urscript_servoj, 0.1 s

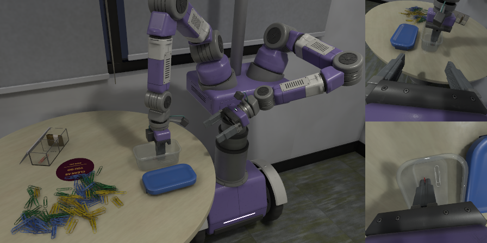R joints 35 31 -22 127 -3 8 40, 229 -437 16, 0 0 -100, 100 -1 0, 1. L joints 14 88 45 126 1 -25 81, 260 -247 95, 0 -91 -42, -100 0 0, 94. Torso joints 200. Camera 1109 -701 690, -80 32 -50, 37 93 0
servoj([0.6165, 0.5430, -0.3907, 2.2114, -0.0518, 0.1369, 0.7021]) # right
rq_move(254) # right
servoj([0.2438, 1.5325, 0.7778, 2.1983, 0.0088, -0.4324, 1.4187]) # left
rq_move(0) # left
set_torso([0.200])

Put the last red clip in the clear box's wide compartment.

servoj([0.5988, 0.5204, -0.4053, 2.2216, -0.0545, 0.1489, 0.7044]) # right
rq_move(255) # right
servoj([0.2443, 1.5321, 0.7780, 2.1995, 0.0086, -0.4329, 1.4187]) # left
